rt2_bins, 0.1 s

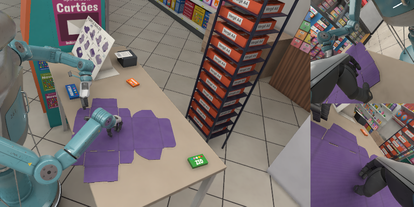R 574 3 18, 1 0 -100, 57 82 1, 30, tips 15 24 124, 21 69 125, 4 69 125. L 417 182 34, 1 -9 -100, -9 99 -9, 29, tips 16 -16 107, 16 -77 108, 6 -44 74. Base. Camera 567 -792 897, 19 74 -64, 98 -13 13

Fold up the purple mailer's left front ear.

0 128 128 128 128 128 128 175 128 128 128 128 128 128 128 128 128 128 128 128 128 128 128 177 128 128 128 128 128 128 128 128 128 128 128 128
